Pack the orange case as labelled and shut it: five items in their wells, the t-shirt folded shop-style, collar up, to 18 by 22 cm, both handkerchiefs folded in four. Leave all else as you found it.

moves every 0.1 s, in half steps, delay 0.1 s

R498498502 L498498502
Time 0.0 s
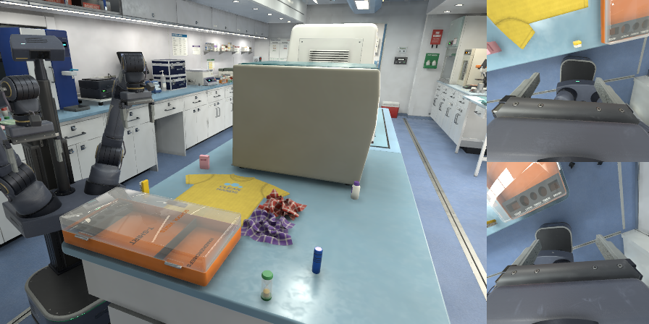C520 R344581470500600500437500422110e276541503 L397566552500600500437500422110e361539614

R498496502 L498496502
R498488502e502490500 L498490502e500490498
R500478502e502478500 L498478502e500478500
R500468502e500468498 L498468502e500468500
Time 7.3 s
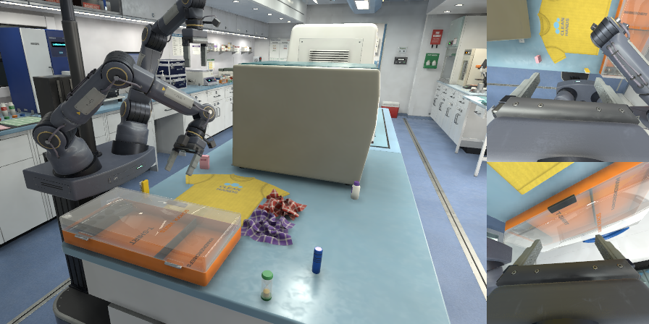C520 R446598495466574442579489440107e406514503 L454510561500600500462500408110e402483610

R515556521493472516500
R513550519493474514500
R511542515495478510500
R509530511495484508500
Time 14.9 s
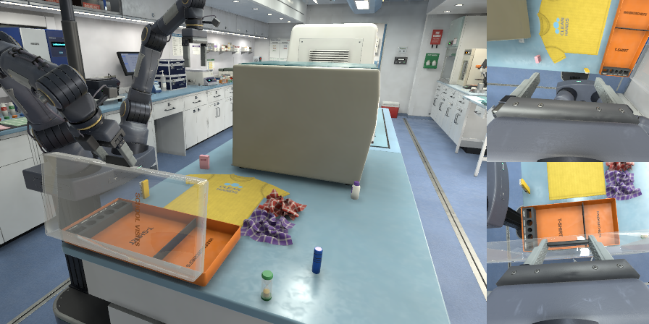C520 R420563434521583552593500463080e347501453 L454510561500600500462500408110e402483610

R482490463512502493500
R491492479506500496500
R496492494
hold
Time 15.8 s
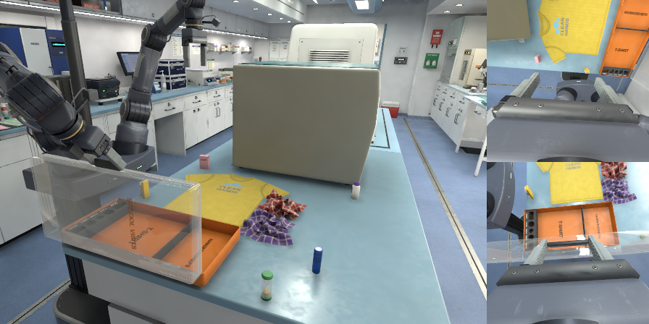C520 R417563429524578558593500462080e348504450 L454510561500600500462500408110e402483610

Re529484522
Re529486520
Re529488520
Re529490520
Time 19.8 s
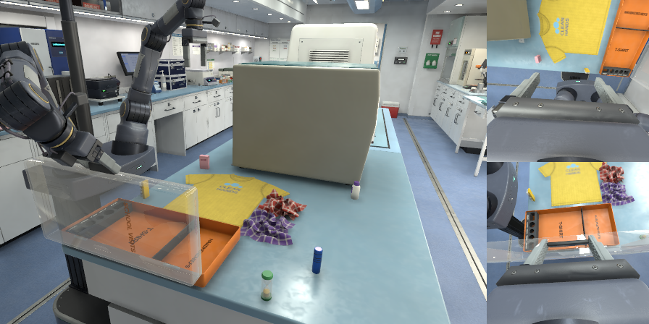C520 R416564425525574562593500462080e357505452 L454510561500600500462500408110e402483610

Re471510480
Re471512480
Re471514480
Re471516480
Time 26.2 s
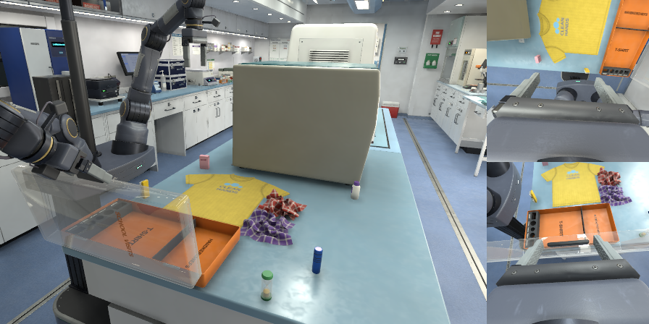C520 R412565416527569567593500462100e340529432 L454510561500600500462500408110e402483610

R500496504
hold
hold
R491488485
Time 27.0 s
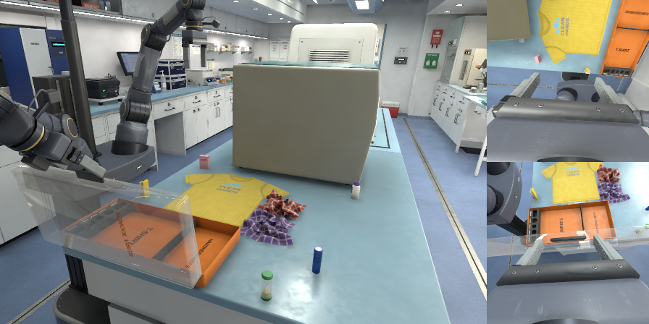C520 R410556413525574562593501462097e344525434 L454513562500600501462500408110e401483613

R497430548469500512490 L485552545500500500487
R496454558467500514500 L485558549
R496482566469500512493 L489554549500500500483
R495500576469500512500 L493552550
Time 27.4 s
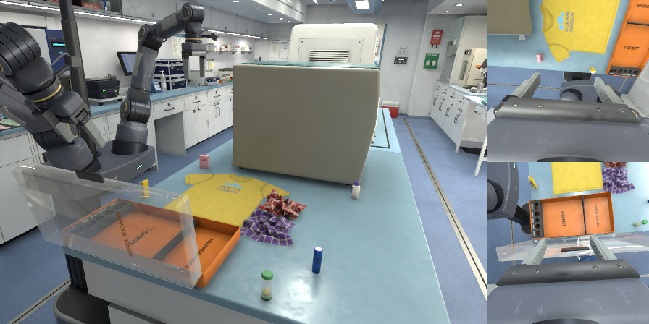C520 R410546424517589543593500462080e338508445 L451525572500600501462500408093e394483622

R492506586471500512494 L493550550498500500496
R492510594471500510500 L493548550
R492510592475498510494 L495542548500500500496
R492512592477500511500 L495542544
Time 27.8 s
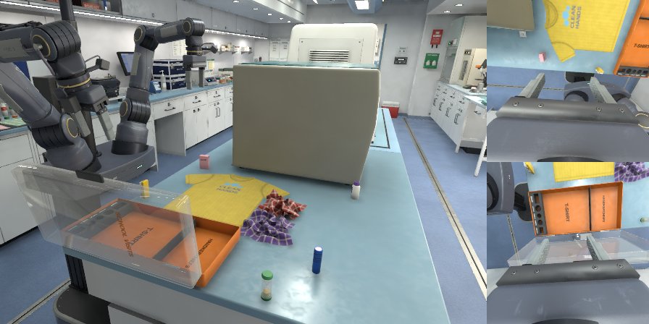C520 R409549443509597523593500462068e331495460 L450535582500600500462500408085e388483629

R492514592475500510494 L497544542500500500496
R492514592475500508500 L497542540
R492514590475500508497 L497544540500500500496
R492518592477500509500 L498546538500498500500
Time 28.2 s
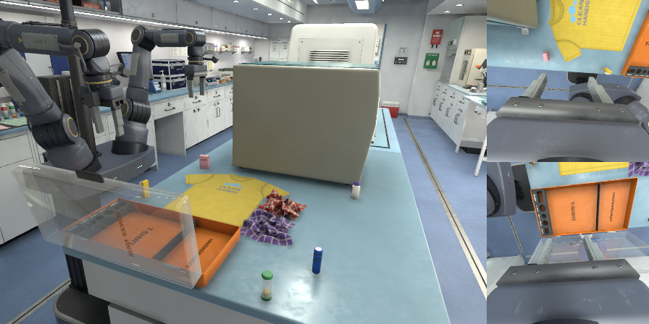C520 R407552463502600504593500462059e329487473 L450545591499600500462500408077e383484632

R492520592481500509500 L498548536500496500497
R494524590486500507500e517508483 L498546534500496498500
R496528590488498505500e532514468 L498544534500496498497
R496532586488500505500 L500540530500494500500
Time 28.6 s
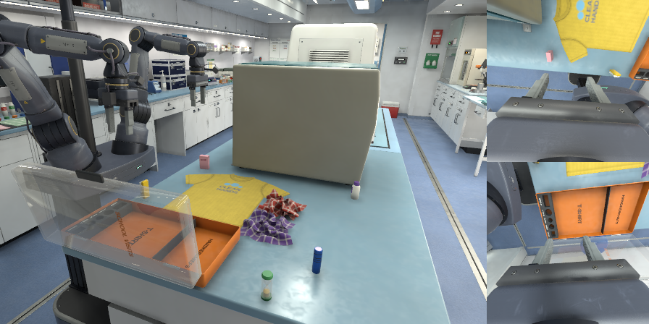C520 R407558482496600491593500462059e333488471 L450556598500600500465500406071e381484633

R496536590488500505497 L500540530500494500497
R496538588490500505500 L500540528502494500500
R496540586488500505495 L498540528500494500497
R497544582488500505500 L500540528500496500500
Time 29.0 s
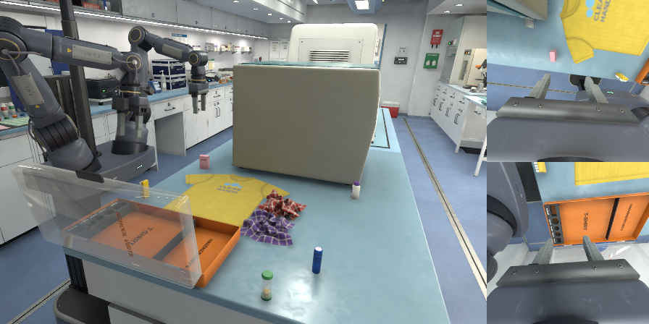C520 R406567504492598480593500463054e351492465 L450566605499600500469500405065e381484633

R497546582488500505497 L500542528500496498497
R495550580488500505500 L500546526500494498500
R493552576488500505500 L500548526500494500496
R491558574488500505500e607532551 L498552526500494500500
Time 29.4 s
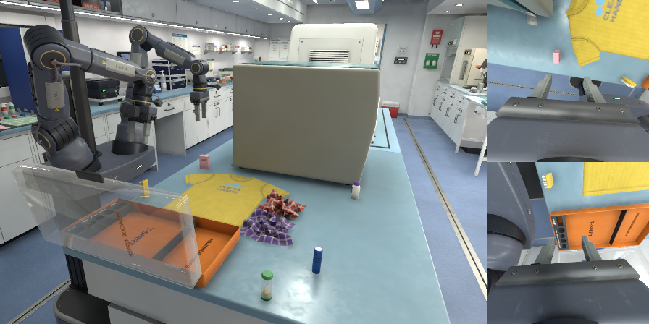C520 R406577519488595471593500463053e374497472 L451575610500600500473500404058e383484631

R489564569488500505497e602538561 L498560526500494500497
R488568559486500505500 L500568526500496500500
R486574553486500505500 L500578528500496498500
R485578543488500505500 L500586524500496498500
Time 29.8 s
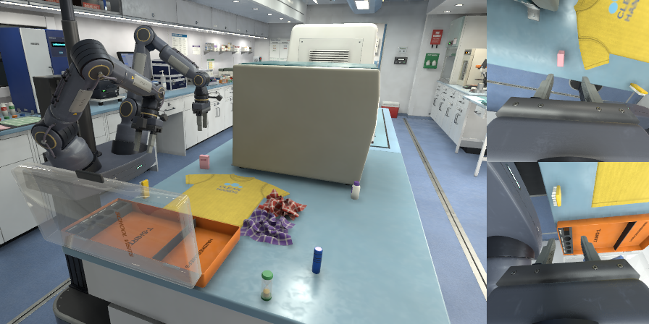C520 R404592532484591461593500463050e395505487 L451590616500600500476500403055e390484628

R484578533490500505500 L499588520
R487568521494500504500e547544545 L499578516
R489556513496500502500e536540532 L499568512
R491544507496500500500 L497552508
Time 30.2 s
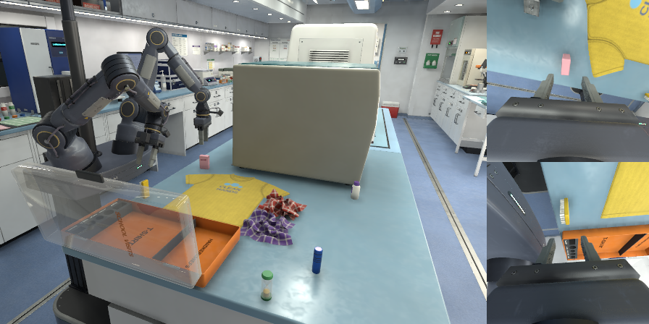C520 R401608538481587455593501463050e406515498 L452608620500600500477500403055e405486623

R492530505 L498534504
R494514504500500500500 L498516502
R496504500
hold
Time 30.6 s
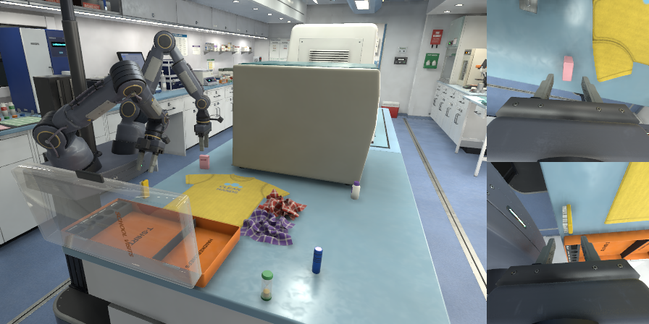C520 R401612539481587454593500463050e408517501 L452613621500600500477500403055e410488622

hold
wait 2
R496500496 L496496498
R496500494
hold
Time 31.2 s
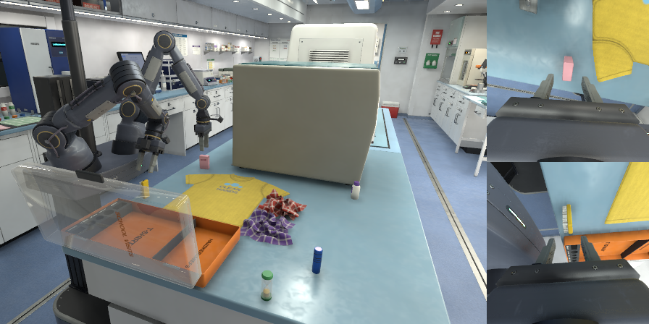C520 R401612538481587454593500463050e408517501 L452613621500600500477500403055e410488622

hold
hold
R498506498500500500497 L498510500500500500496
R496516496500500500496 L498522500
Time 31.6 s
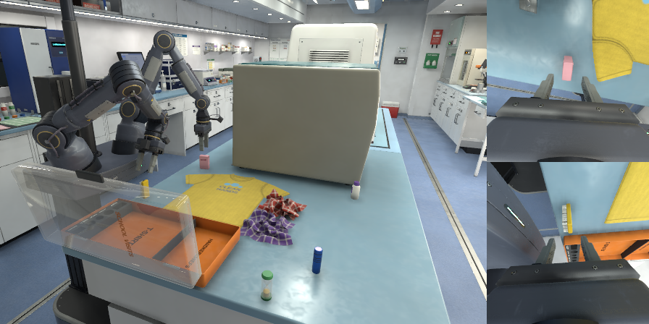C520 R401613538481587454593500463050e408518501 L452614621500600500477500403055e411488622

R496528494 L498534500
R496534494 L498542498502502500500
R494540494500500498496 L498546500
R496540494 L498542500
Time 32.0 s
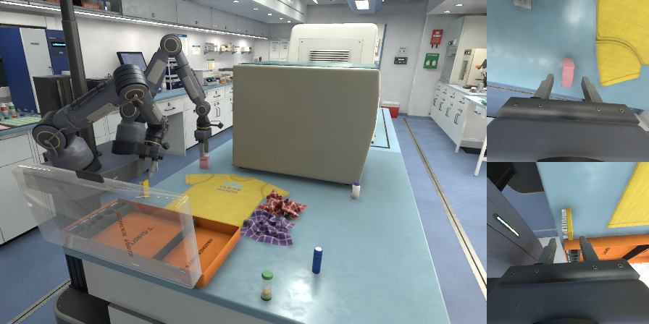C520 R400620537481587454593500462042e411521502 L452623621499600501476500403055e420493621

R494532494500500500496e514526503 L498532500
R496520496 L498518498500500500496
R498508498 L496506498
L496500500500500498496
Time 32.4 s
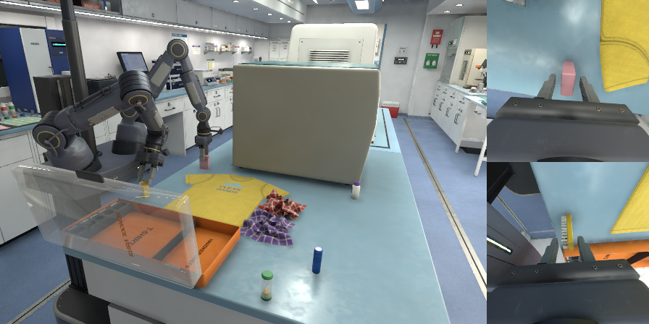C520 R400625536481586454593500462038e413525502 L452628621499600501476500403047e424496620

hold
L498498500500500500496
R498500498500500500497
R496500498500500500496 L498498498500500500496
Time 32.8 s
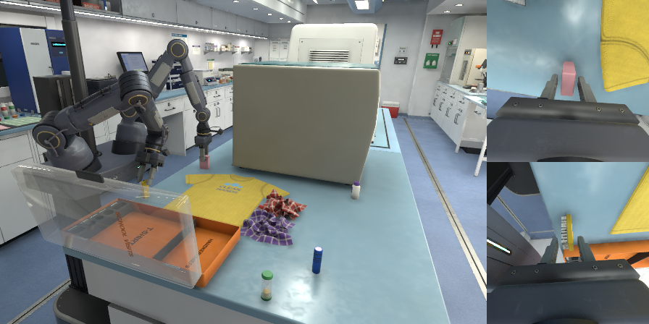C520 R400625536481586454593500462038e413525502 L452628621500600500476500403039e424496620

hold
R498498500 L498498500500500500496
R498498500500500500496
L498498500500500500496
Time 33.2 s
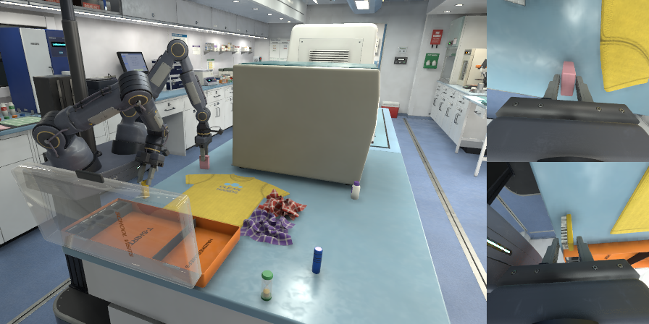C520 R400625536481586454593500462030e413525502 L452628621499600500476500403031e424496620

R498500500500500500496
L498498498500500498496
R498500498500500498496
L498498498500500500496
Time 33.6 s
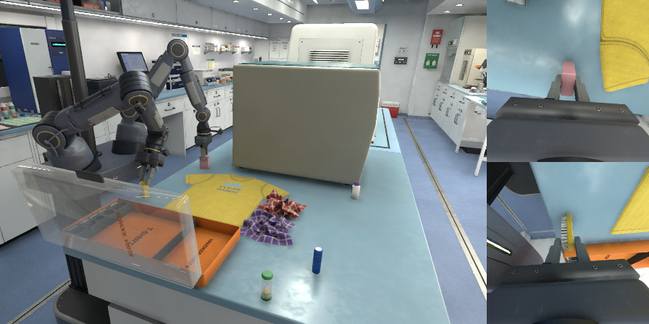C520 R400625536481587454593500462022e413525503 L452628621500600500476500403024e424496620

R498498500500500500496
hold
R496498500500500500496
hold
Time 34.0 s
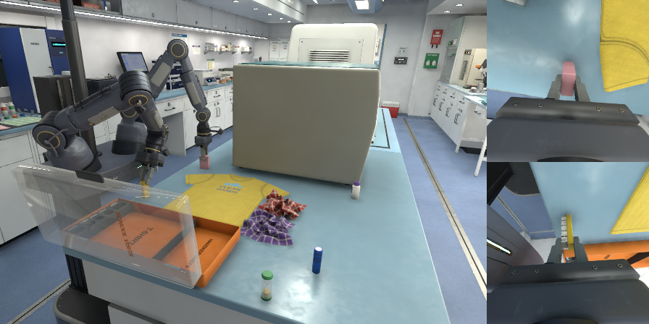C520 R400625536481586453593500462021e413525503 L452628621500600500476500403023e424496620

R498500498
hold
hold
hold
R498476498 L496482500
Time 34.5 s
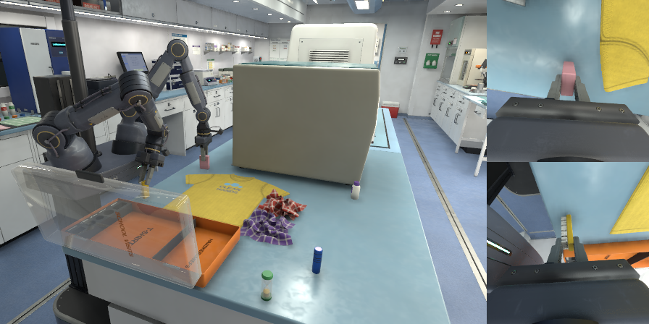C520 R400625536481586453593500462021e413525503 L452628621500600500476500403023e424496620

R498450496 L496462500
R497432488 L496444498500506500500
R495430478 L496436496500514500500
R491444459e465462450 L495444492500522500500
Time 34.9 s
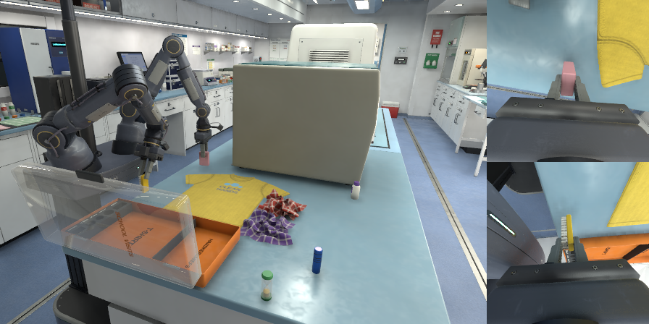C520 R400613534481587454593500463021e407516497 L452618621500600500472500404023e414490622

R482460441e464470442 L491456487500530500500
R477472426e456470435 L487466481500534500500
R473480420e450470435 L483472477500534500500
R471488422e450474439 L482480475500536500500
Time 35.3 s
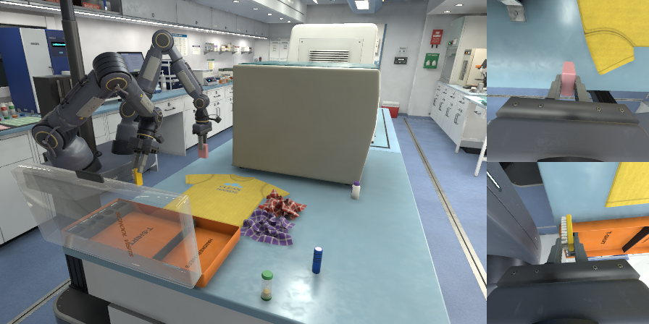C520 R396606521481587454593500462021e397509484 L450611618500600500453500412023e406487624

R471492426e452478445 L482486473500536500500
R472496432e453482453 L482490471500534500500
R474498434 L480492469500534500500
R474500434 L478494466500534500500
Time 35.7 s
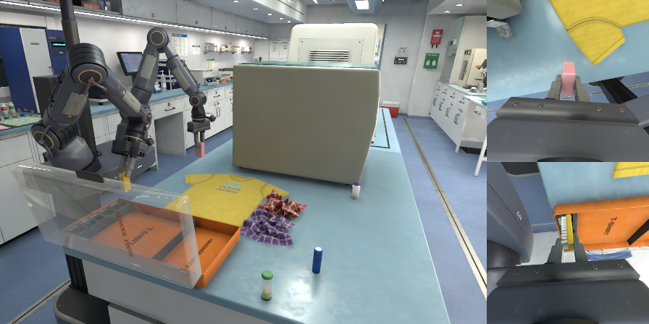C520 R391605506481587454593500462021e386504472 L446608612500600500431500428023e402485624

R472500434 L476494462498534500500
R474500436 L475494460498534500500
R474498436 L473494458500534500500
R474498436 L473494456500534500500
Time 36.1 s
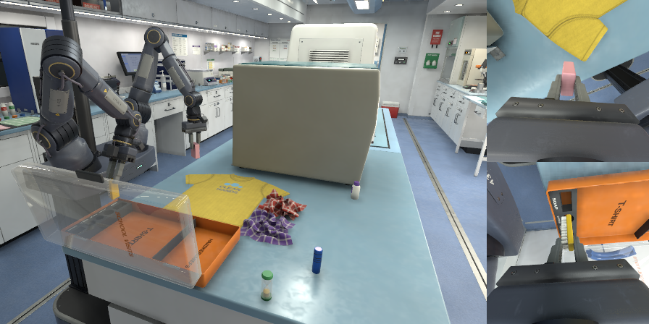C520 R385605492481587454593500462021e373500465 L441607604500600500415500447023e400485624

R472500436 L473496454500534500500
R474500442e439488482 L473496454500534500500
R476498444 L471496454500534500500
R478498444 L471496454498534500500
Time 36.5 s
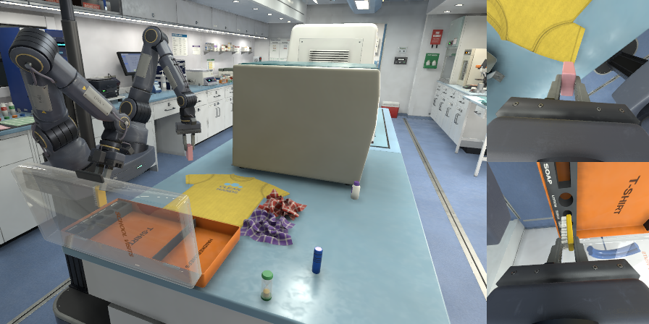C520 R379605477481587454593501462021e359497461 L435606593500600500403500474023e400484622

R477500448 L473498454498536500500
R479500455 L475498456500534500500
R481500457 L475498456500534500500
R483508461 L475498460500534500500
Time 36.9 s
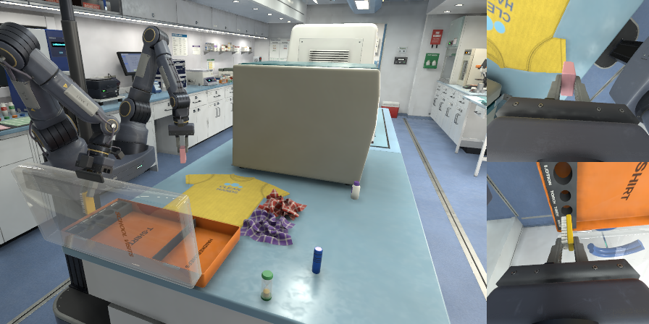C520 R375606467481587454593500462021e348494462 L430606584500600500400500497023e402484620

R484516465 L474500462500534500500
R486522471 L478500465498530500500
R489524477 L482498471498524500500
R493522486 L485498479500520500500
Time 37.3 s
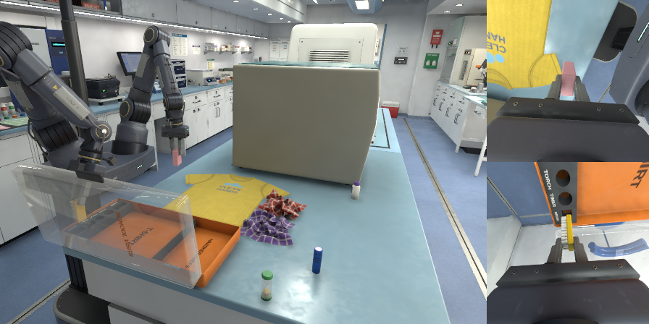C520 R373610460481587454593501462021e347496460 L426606576500600500402500521023e404484616

R495514492 L489498485500514500500
R496506498
hold
hold
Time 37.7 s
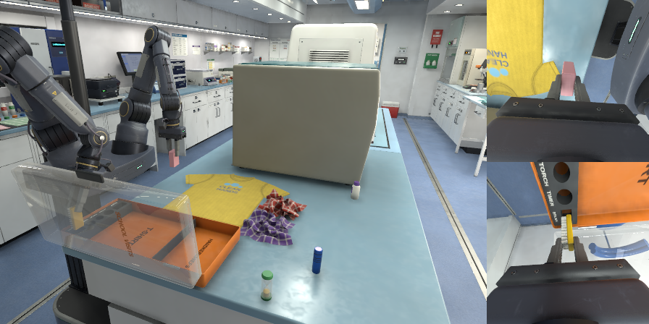C520 R372613458481587454593500462021e349497458 L424606573500600500404500529023e404484615

L498500500500500500500
hold
hold
R498498500 L500498502
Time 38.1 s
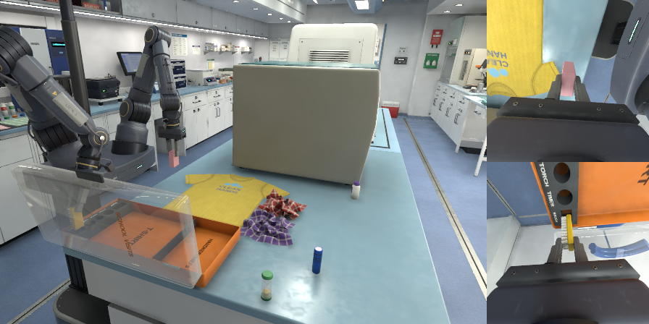C520 R372613458481587454593500462021e349497458 L424606573500600500404500529023e405484615

hold
R500502502
R500506502
R500508502
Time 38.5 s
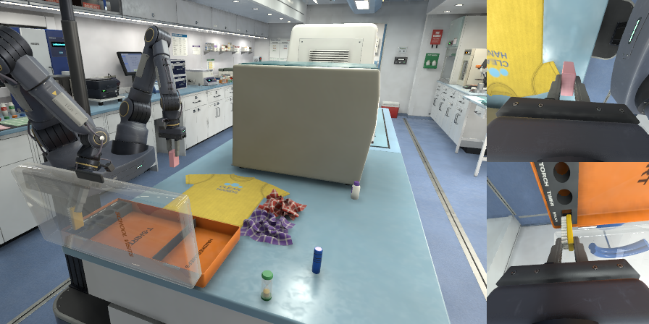C520 R372613458481587454593500462021e349498457 L424606573500600500404500529023e405484615

R500508502
R500508502
R498510502
R498510502
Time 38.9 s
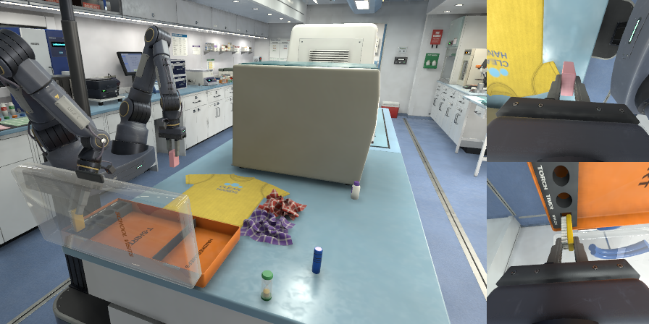C520 R372615458481587454593500462021e352500455 L424606573500600500404500529023e405484615

R498510502
R498510500
R498510500
R500510502e507516484
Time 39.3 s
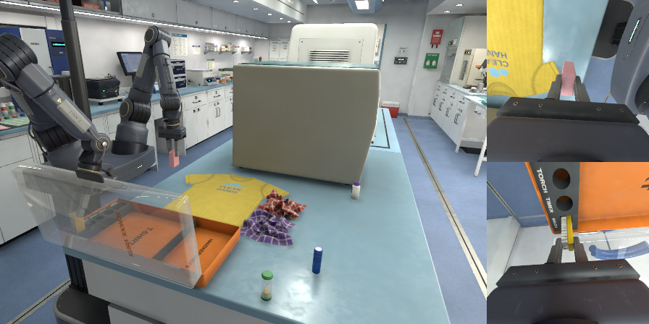C520 R372618458481587454593500462021e354502453 L424606573500600500404500529023e405484615

R500510502
R498510502
R498510502
R498510502
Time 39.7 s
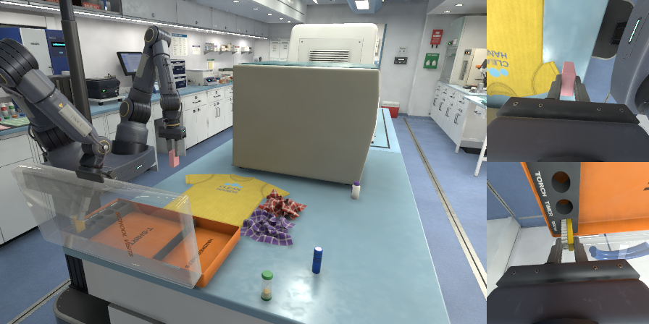C520 R372620458481587454593500462021e356505451 L424606573500600500404500529023e404484615

R498510500
R498510500
R498510502
R500510502
